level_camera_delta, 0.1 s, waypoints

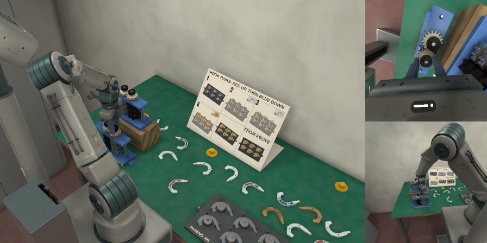R -293 990 1100, 0 100 0, 30 0 96, 34. Base. Camera 1971, -1 66 75, 100 1 0

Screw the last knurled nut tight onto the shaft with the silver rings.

R501500500500499500500 B500500500
